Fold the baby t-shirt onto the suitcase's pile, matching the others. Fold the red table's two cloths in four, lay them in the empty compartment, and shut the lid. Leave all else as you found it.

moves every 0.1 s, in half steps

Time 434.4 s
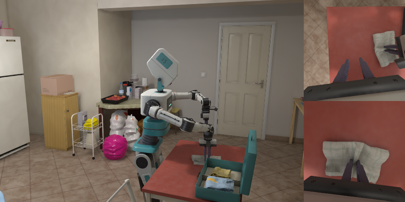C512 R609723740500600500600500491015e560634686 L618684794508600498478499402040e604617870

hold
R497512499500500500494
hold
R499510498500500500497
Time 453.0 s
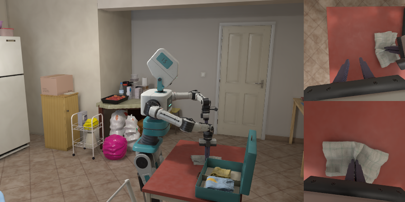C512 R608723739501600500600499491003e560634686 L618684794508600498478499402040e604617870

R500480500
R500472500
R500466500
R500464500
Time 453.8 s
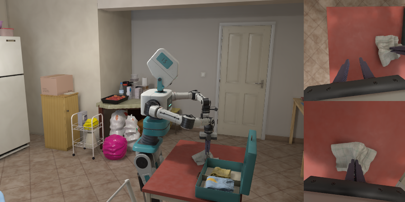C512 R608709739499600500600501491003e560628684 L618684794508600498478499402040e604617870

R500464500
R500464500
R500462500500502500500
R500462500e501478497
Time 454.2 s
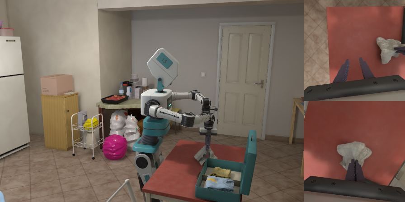C512 R608700739500600500600500490003e560624683 L618684794508600498478499402040e604617870

R502462499e501474497
R502462496500504500500
R504464491500508500500
R507462489501508502500
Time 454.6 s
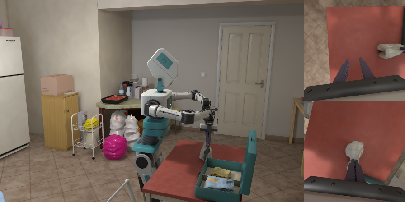C512 R609691738500600500599500487003e560619682 L618684794508600498478499402040e604617870

R509462488501508502500
R507462489498508501500
R507462489498508501500
R507462489500508500500
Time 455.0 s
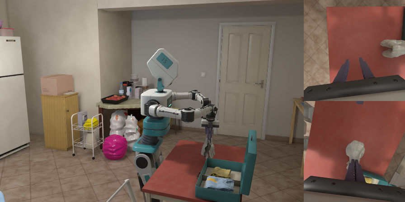C512 R610683736499600500598501481003e560615681 L618684794508600498478499402040e604617870

R506464487500508500500
R506462487500508500500
R506464491500508500500
R503478493
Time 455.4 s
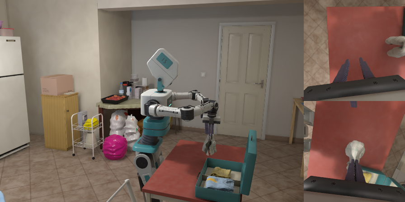C512 R612675733499600500597501475003e559612681 L618684794508600498478499402040e604617870

hold
hold
hold
hold
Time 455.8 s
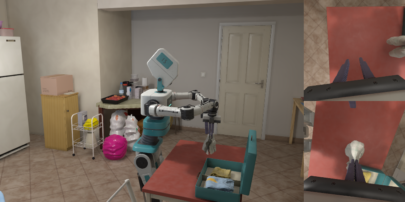C512 R612674733499600500597501474003e559611681 L618684794508600498478499402040e604617870

hold
hold
hold
hold
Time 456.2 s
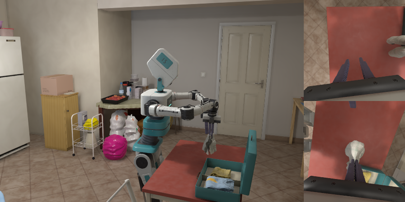C512 R612674733499600500597501474003e559611681 L618684794508600498478499402040e604617870

hold
R507494477498502492500
R515488451495504484500e470486467
R516484441495506480500
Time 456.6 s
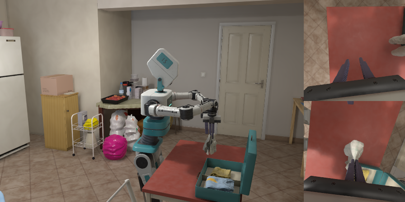C512 R614672728505600498596495473003e556610677 L618684794508600498478499402040e604617870

R514484442494504483500
R515486444494504483500
R517488443493504481500
R517494440492504479500
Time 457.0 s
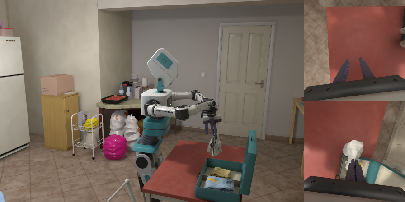C512 R617669715519598493593480470003e548609670 L618684794508600498478499402040e604617870

R519500439491504477500
R519504439492504475500
R519504439491504473500
R519502439492504475500
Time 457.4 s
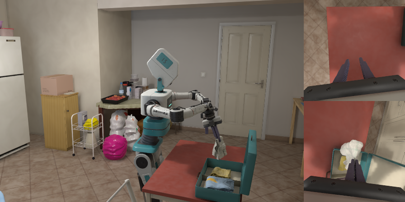C512 R621670701537592486587461470003e539611663 L618684794508600498478499402040e604617870

R519502439492502475500e454504474
R517502440492502475500e452506475
R518502442492504472500
R519512451492502475500
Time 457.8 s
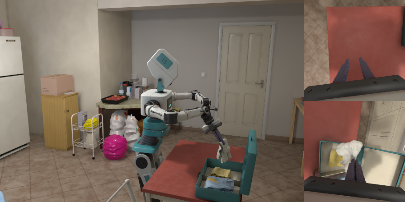C512 R625670690552583480578445471003e528614657 L618684794508600498478499402040e604617870

R518522461491500477500
R520526467491500477500
R521526469491500477500
R520526467491500477500
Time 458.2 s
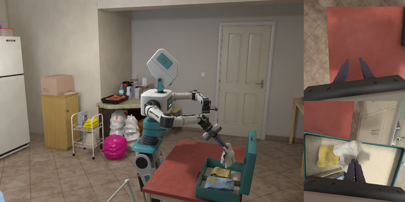C512 R630675680567570474565428475003e523619655 L618684794508600498478499402040e604617870

R518524468492500479500
R510514482496500486500
R503504493
R500500500
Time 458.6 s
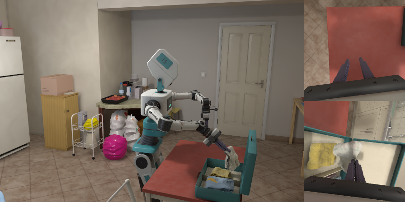C512 R632679676574561472557421478003e520622655 L618684794508600498478499402040e604617870

hold
hold
hold
hold
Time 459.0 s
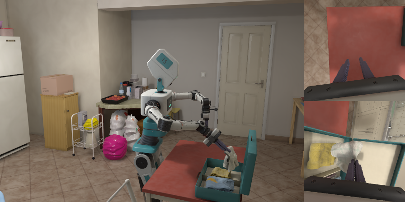C512 R632679676574562472557421478003e520622655 L618684794508600498478499402040e604617870

hold
hold
hold
hold
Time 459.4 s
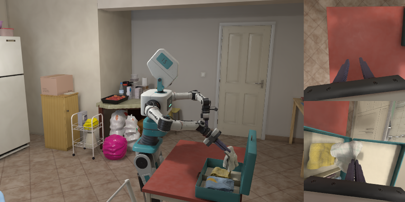C512 R632679676574562472557421478003e520622655 L618684794508600498478499402040e604617870

R515502493499500498500
R529504487498500497500
R535506484498500497500
R533504482498500497500
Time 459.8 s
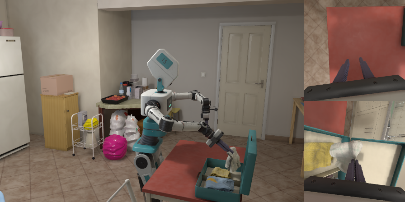C512 R636680674575560471556420478003e523623656 L618684794508600498478499402040e604617870

R532504483499500494500
R530508484
R518518491499500498500
R503524498
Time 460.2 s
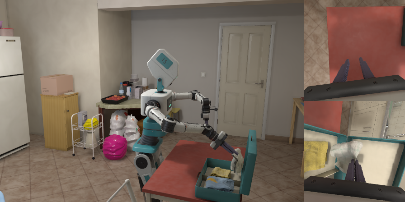C512 R643682670576558471554418479003e527625657 L618684794508600498478500402040e604617870

R496530500
R495528503e501506502
R487520506
R479510508
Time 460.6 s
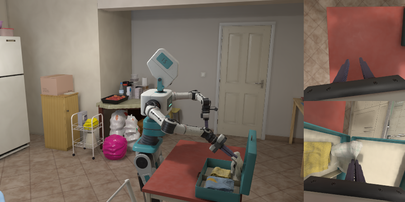C512 R642687671576557471554418479003e526627657 L618684794508600498478499402040e604617870

R473506509501500502500
R473504509
R473504509
R474506511499498503500
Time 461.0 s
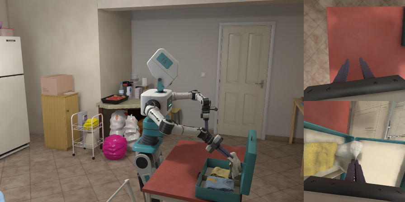C512 R636689673576558471554419479003e523627656 L618684794508600498478499402040e604617870

R473508509500500504500
R475510508503500505500
R476512510503500505500
R476512510501500506500
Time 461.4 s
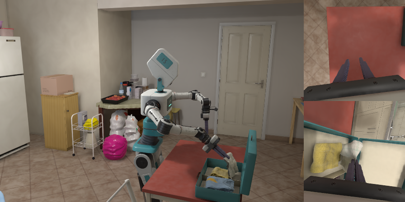C512 R630691675574561472557421478003e520627655 L618684794508600498478499402040e604617870

R476510510501500506500
R476508507501500506500
R486506504
hold
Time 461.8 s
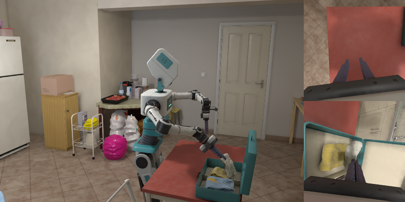C512 R625692677572564472560423478003e518627655 L618684794508600498478499402040e604617870

R500500500
hold
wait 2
R490510503502500503500
R479518508505500509500
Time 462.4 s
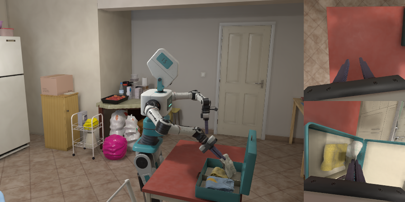C512 R625693677571565473561424477003e518627655 L618684794508600498478499402040e604617870

R476522510505500511500
R476522510503500510500
R476522510503500510500
R477522509503500510500e503494501
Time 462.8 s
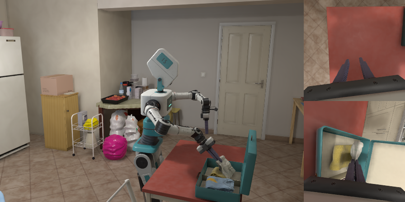C512 R619699679565572475567431474003e517627654 L618684794508600498478499402040e604617870

R479522508505500511500
R482522509506500510500
R482524509503500510500
R483522506503500510500
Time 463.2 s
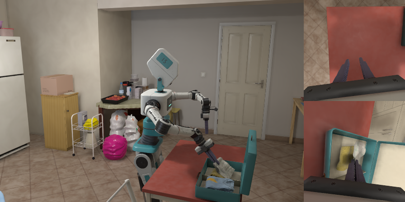C512 R614704681559577478572437472003e517627654 L618684794508600498478500402040e604617870

R483522506503500510500
R483522506503500510500
R485522507503500510500
R489520505503500510500
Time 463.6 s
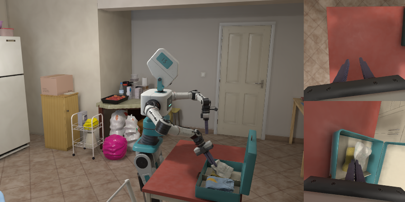C512 R611709683554582480577443471003e518627655 L618684794508600498478499402040e604617870

R490518503503500510500
R490516503502500508500
R494510501
R497504499501500502500
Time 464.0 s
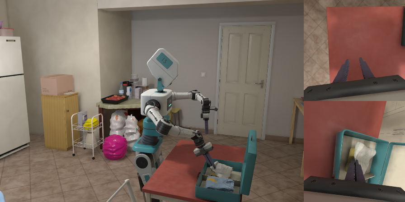C512 R609711683550585481579447470003e519628655 L618684794508600498478499402040e604617870

R500500500
hold
R500500500500500500508
hold
R500500500501500502519
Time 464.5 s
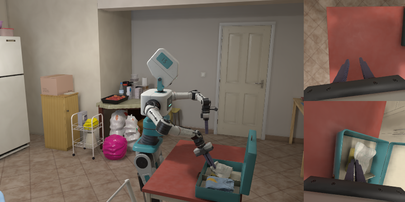C512 R609711683550585481579447470012e519627655 L618684794508600498478499402040e604617870

hold
R500500500501500502500
R495498503501500506500
R491494505502500508500
